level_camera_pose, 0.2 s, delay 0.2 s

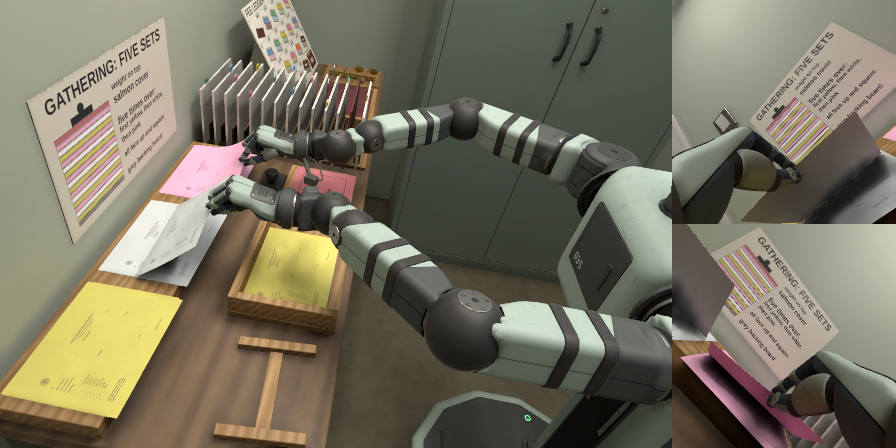R -135 530 846, -70 71 8, -71 -70 9, 0, tips 12 33 105, 14 43 106, 5 37 57, -8 34 51. L -151 486 618, -77 62 12, 63 78 0, 0, tips 12 -33 106, 14 -44 106, 5 -37 58, -8 -35 51. Base. Camera 610, 7 63 78, 99 -11 0
R466633462430571508429430509000t500500500i500500500m500500500r500500500 L462622404423562512563578500000t500500500i500500500m500500500r500500500 B500500500

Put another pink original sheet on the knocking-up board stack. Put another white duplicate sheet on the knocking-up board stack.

Rt501507498i501494498 L475604403414550512552585512000t501492498i502506498
